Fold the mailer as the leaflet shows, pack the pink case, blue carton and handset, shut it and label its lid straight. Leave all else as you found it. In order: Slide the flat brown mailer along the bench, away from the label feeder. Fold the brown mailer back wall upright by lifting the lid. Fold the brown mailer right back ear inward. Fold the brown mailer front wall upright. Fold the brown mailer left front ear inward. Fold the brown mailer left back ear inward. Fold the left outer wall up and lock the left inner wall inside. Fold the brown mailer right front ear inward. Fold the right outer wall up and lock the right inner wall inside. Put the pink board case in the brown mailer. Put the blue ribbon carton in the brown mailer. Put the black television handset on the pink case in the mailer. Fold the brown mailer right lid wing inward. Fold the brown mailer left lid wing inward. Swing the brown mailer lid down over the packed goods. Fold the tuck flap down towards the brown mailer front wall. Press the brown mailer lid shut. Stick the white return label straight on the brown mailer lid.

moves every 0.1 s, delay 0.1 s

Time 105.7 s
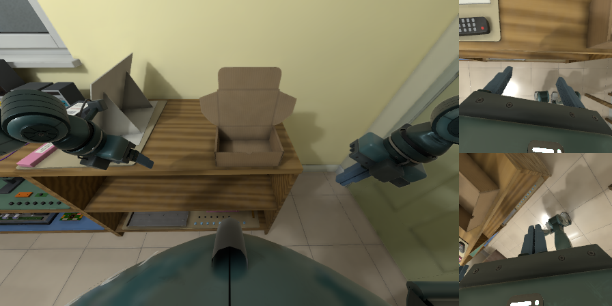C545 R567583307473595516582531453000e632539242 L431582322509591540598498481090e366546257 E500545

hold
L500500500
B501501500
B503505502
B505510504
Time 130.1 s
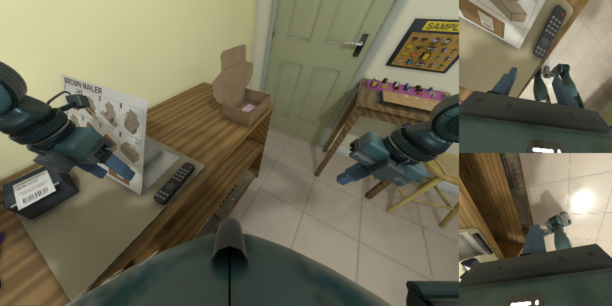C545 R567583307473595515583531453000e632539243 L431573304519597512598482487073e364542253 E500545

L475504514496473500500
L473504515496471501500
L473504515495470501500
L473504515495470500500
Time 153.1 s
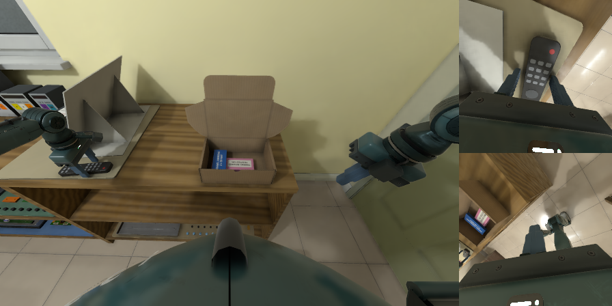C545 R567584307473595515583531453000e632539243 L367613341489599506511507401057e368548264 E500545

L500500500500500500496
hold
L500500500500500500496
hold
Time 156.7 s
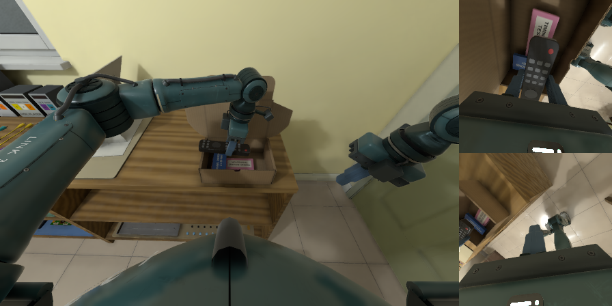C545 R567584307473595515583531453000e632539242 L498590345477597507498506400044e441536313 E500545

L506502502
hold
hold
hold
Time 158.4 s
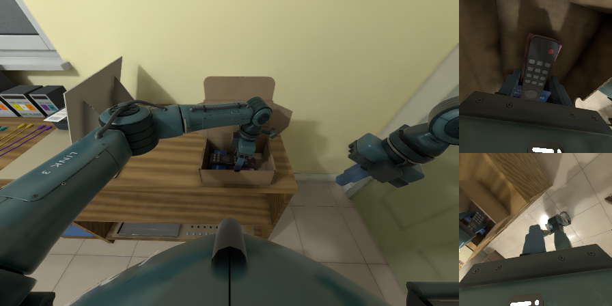C545 R567584307473595515583531453000e632539242 L503609346478597503498503400058e449547312 E500545

hold
L500485500
L499469500500499500496
L496463498500494500500e494479502
L492466497501489499500e489481501
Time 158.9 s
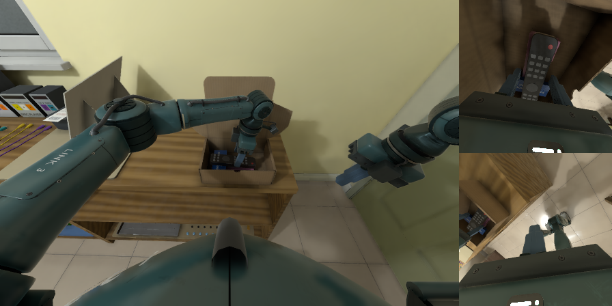C545 R567584307473595515583531453000e632539242 L503600346478598503500503400054e447541312 E500545

L488475496502483498496e484487501
L485485494502477497500
L482493493502473496496
L480497493502472496500
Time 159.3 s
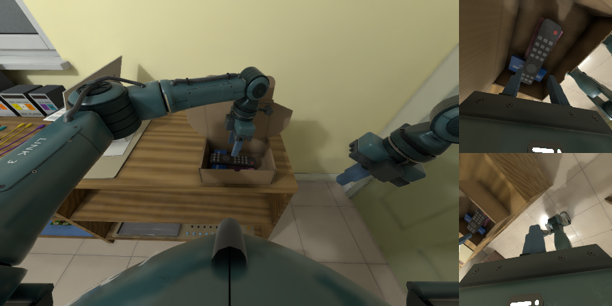C545 R567584307473595515583531453000e632539243 L497589344481598500529505404047e438537313 E500545

L480498493503471497496
L480498493503471497500
L480499493503470496496e472499496
L480499493503470496500
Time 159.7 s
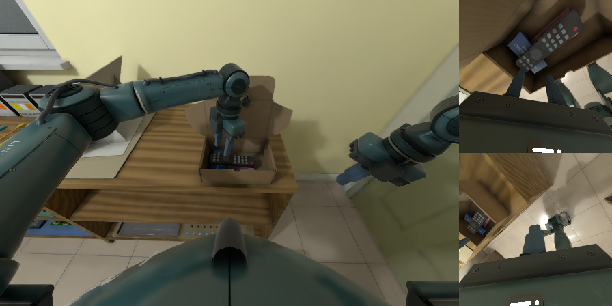C545 R567584307473595515583531453000e632539242 L488588341488599497568506427039e425538311 E500545

L480498492502471496496
L480498492502470496500
L479499493503470496497
L480499493503471497500
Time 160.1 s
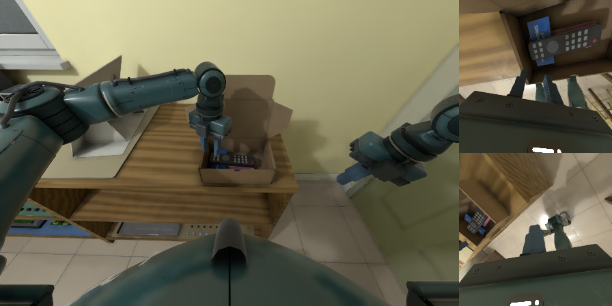C545 R567583307473595515583531453000e632539243 L479587337495600497593503464031e412539308 E500545

L483499494502475497500
L488499495502481498500
L493500497501490499500
hold
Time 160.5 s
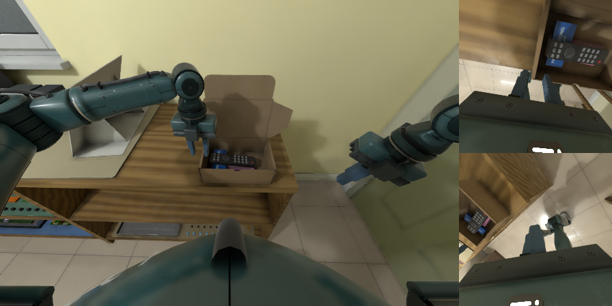C545 R567583307473595515583531453000e632539243 L473587335500600500600500497031e405540304 E500545

hold
L500500500500500500500
hold
R500500502499501501540 L500501500
R498499510497506504540 L500508500
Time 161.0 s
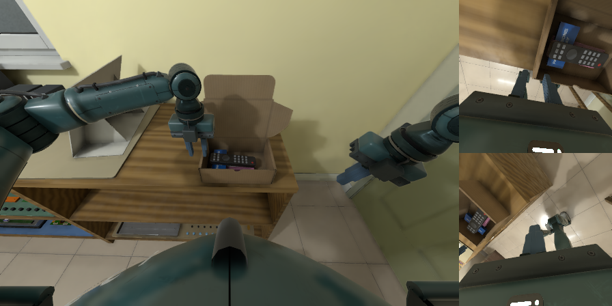C545 R567583307473595515582531453000e632539243 L472587335500600500600500498031e405540304 E500545

R496498519493511507540 L500516500
R494497529490517511540 L499524501
R493496536488521514537 L499528501e499510499
R493496538487522515500 L500526500
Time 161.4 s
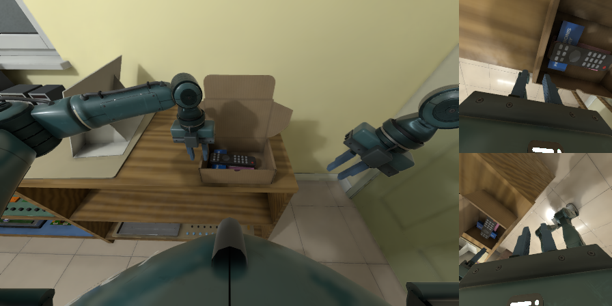C545 R566582315465593511570534437027e631539250 L472593335500600500600500498031e404543304 E500545

R493496537487522515500 L500522499500500500469
R493496537487522515500 L500513500
R493495538488523515500
R493496538487523515500
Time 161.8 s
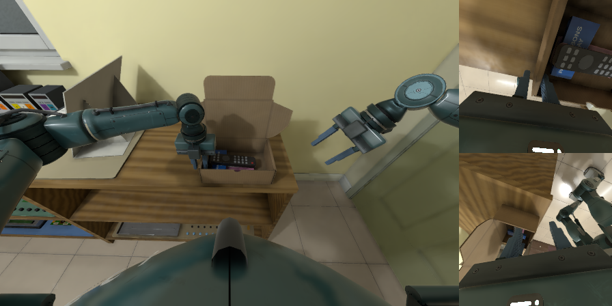C545 R562581332447585507537530412055e627539262 L472603335500600500600500498019e404547304 E500545

R493496537488522514500
R494496531490518512500e492501517
R496497524492514510500e494499513
R498498513496508505500
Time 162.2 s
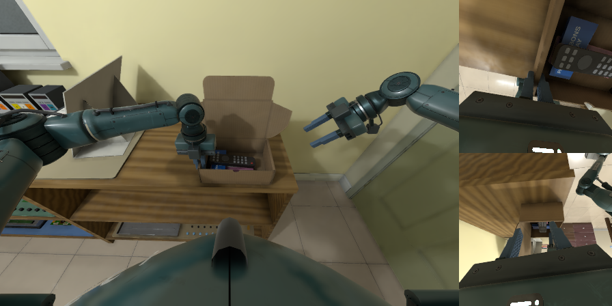C545 R559579347433574511501516401055e623541271 L472603335500600500600500498009e404547304 E500545

hold
R500500500
hold
hold
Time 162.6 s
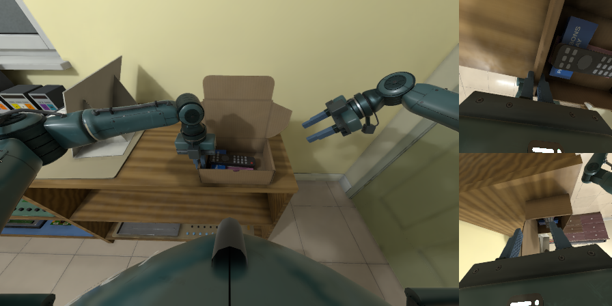C545 R559578351431571513493512401055e622541273 L472603335500600500600500498009e404547304 E500545

hold
L500499500
hold
hold
L500499500
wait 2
R501501515499503506500
R501503532498507513500
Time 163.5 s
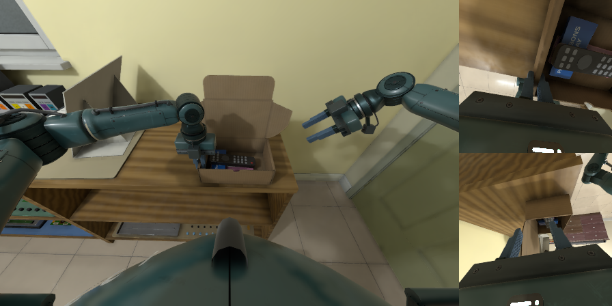C545 R559578352430570513493512401055e622541273 L472603335500600500600500498009e404547304 E500545

R501506546497510519500
R500506552497511521500
R492505546498509518500
R483504535499506512500e474522525
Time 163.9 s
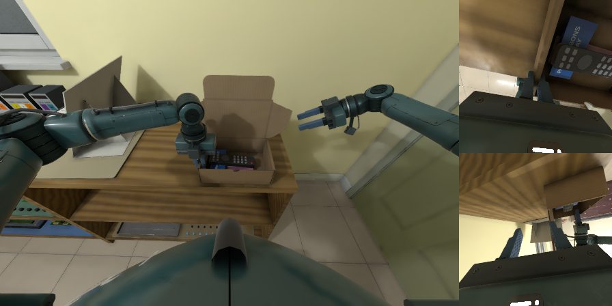C545 R559580372416549522477503403055e615548283 L472603335500600500600500498009e404547304 E500545

R474503523499503506500e478517518
R470503511500501502515e486510511
R479500493501496503500
R489498477501492505500
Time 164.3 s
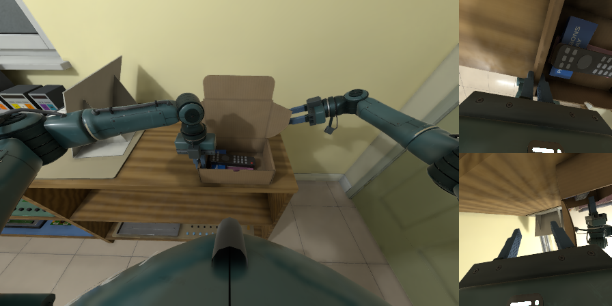C545 R548582379412542523474500403065e605555292 L472603335500600500600500498009e404547304 E500545

R491497472501494504500
R485498473
R478498478
R473497484
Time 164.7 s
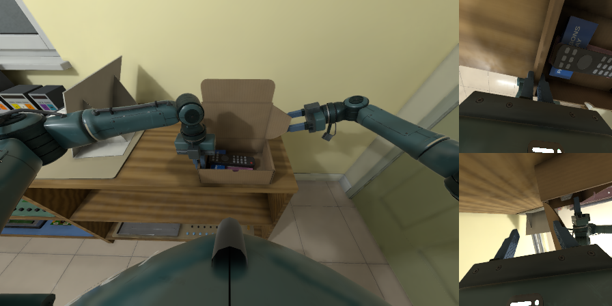C545 R543581368409538518481500402070e610557286 L472603335500600500600500498009e404547304 E500545

R471495490500498501500
R472492495500496501500e494496508
R474485500500494501500
R476480502500491502500
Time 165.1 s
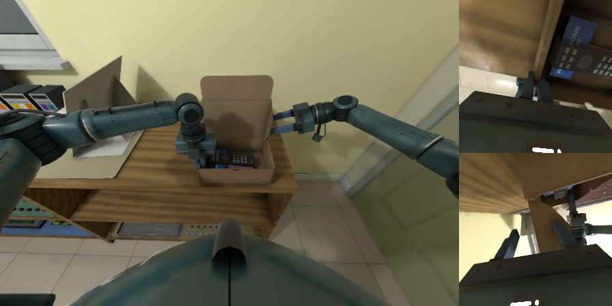C545 R531578364408537514485500401070e611556286 L472603335501600500600499498009e404547303 E500545

R478479503500490502500
R480480503500491502460
R485484502500494501460
R492491501500496501460
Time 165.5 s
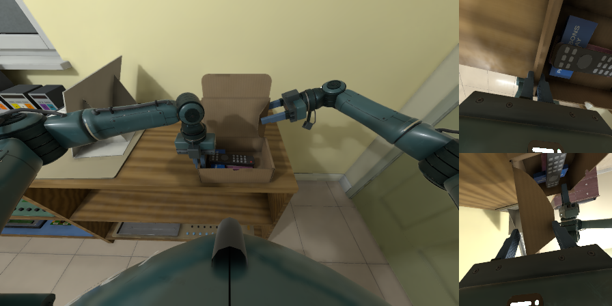C545 R521568365406535500500500400057e601553296 L472603335500600500600500500009e404547304 E500545

R497496501500498500460
R499499501500500500490
R499500500500500500490
R500500500500500500490
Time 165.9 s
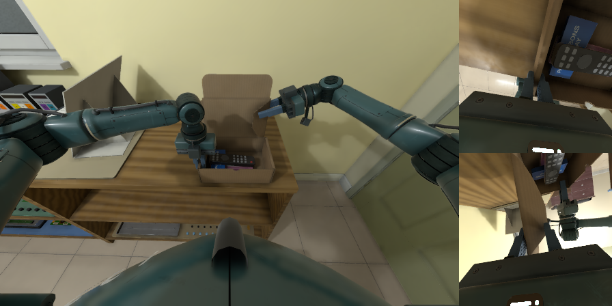C545 R520567365406534498502500400037e600553297 L472603335500600500600500499009e404547304 E500545

R500500500500500500463
hold
hold
hold
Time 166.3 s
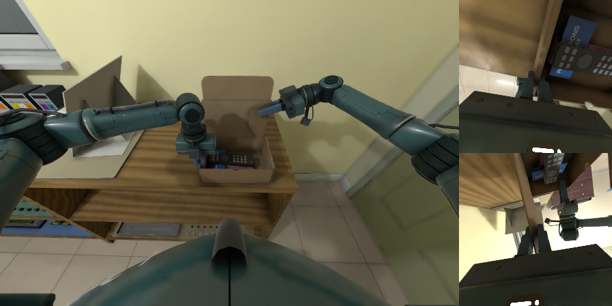C545 R520567365406534498502500400008e600553297 L472603335500600500600500499009e404547304 E500545

hold
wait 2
L500499500500500500518
hold
hold
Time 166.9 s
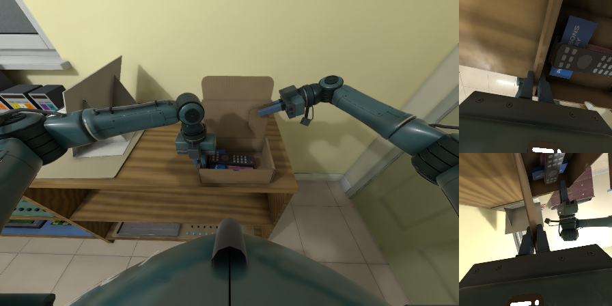C545 R520567365406534498502500400007e600553297 L472603335500600500600500498020e404547304 E500545

hold
hold
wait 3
L500490500
L500470500
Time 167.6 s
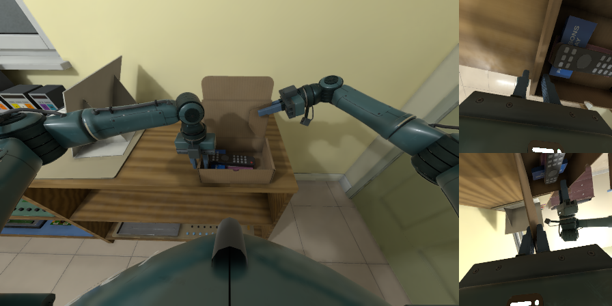C545 R520567365406534498502500400007e600553297 L472603335500600500600500498027e404547304 E500545

L496461502499496497528
L490467505498489493500
L484478509497482488500
L481486511496478485500e472501482
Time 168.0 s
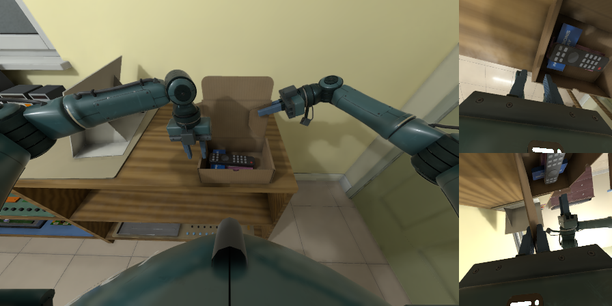C545 R520567365406534498502500400007e600553297 L470589336505600499600495506039e401542303 E500545

L478491512496476484500e471503479
L478492513496475483500
L479494512495475483500
L481495513494476483500
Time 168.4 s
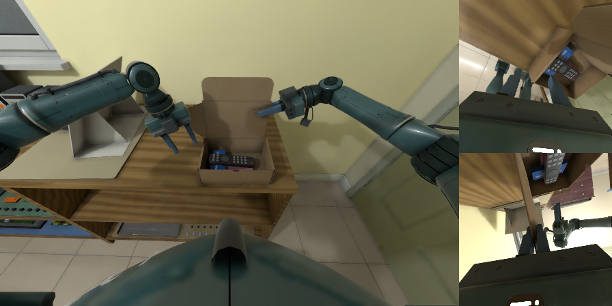C545 R520568365406534498502500400007e600554297 L461584341530595500587473541055e389544293 E500545

L483495514493476483500
L485496514492477483500
L487497515491478482500
L489498515490478482500
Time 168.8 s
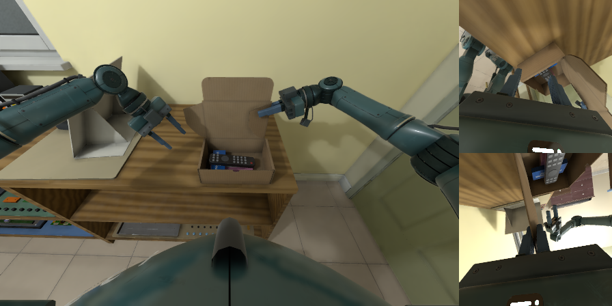C545 R520568365406534498502500400007e600554297 L452582348556583506552459575055e380549283 E500545

L491499517489479482500
L493500519488480482500
L495501522486480481500
L496501526486481481500e504508504
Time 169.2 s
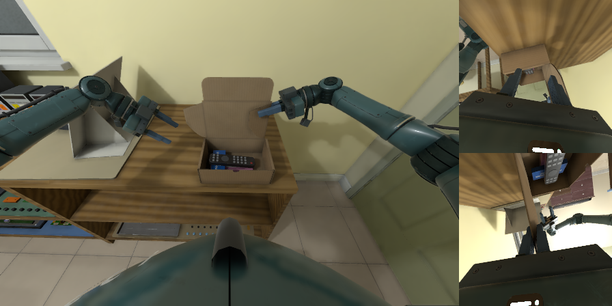C545 R520568365406534498502500400007e600554297 L448581356574566514513466593055e378554280 E500545

L498501535485482482500
L499499546483484482500
L506500546484488485500
L516502536489492490500
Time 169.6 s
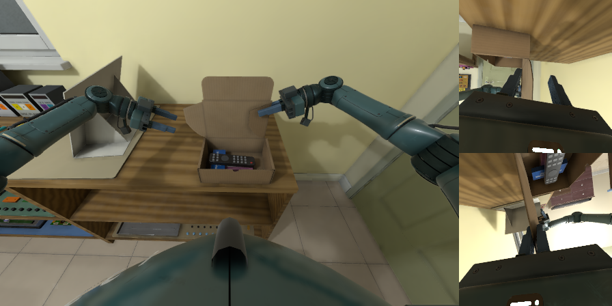C545 R520568365406534498502500400007e600553297 L447581373586547520482491598055e388557290 E500545

L525502523494495494515
L530502512
L526501498501503498500
L515499482502507496500
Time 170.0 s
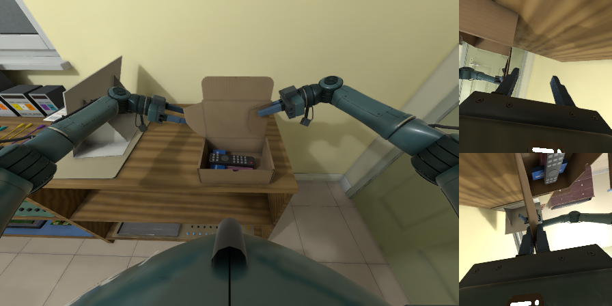C545 R520568365406534498502500400007e600553297 L457582382588542522476501597069e396559296 E500545

L509498472501507496500e486505488
L512498471e482502486
L520498474500502499500e486502488
R498501502501503500500 L528498479
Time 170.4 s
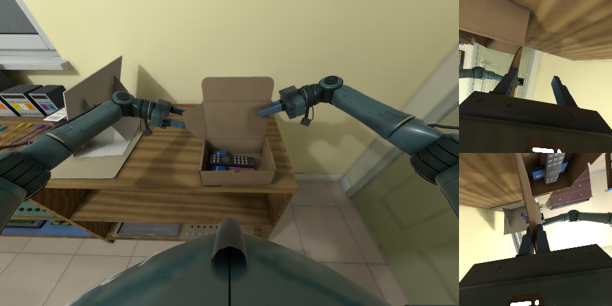C545 R521567365406534495505499400007e599553297 L463581371591538515483500599070e390561291 E500545

L531498487500502500488
L531497493500504499500
L530496498500508498500
L528497501500511498500
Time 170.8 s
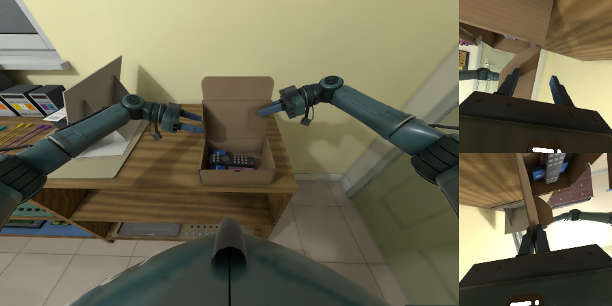C545 R520567365406534497503500400007e600553297 L474580366592537512487500599058e392562292 E500545

L525497503500511498500
L520497503500509498500
L513498501500506499500
L506499500
